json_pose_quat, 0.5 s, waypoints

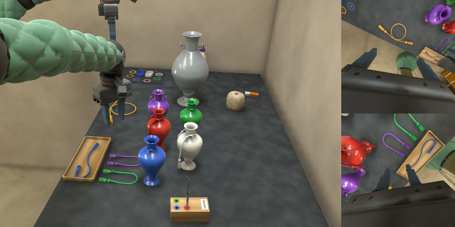R 682 64 942, 0 0 -100, -84 -55 0, 42. L 689 373 1118, 0 0 -100, 0 -100 0, 110. Camera 709 -788 1448, 15 85 -50, 99 -16 3
{"right": {"position": [0.682, 0.064, 0.942], "rotation": [0.001, 0.880, -0.475, 0.000], "gripper": 0.042}, "left": {"position": [0.689, 0.373, 1.118], "rotation": [0.000, 1.000, 0.000, -0.001], "gripper": 0.110}}

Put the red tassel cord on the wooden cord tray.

{"right": {"position": [0.776, 0.113, 0.985], "rotation": [0.002, 0.899, -0.438, 0.001]}, "left": {"rotation": [0.000, 1.000, 0.001, 0.000]}}
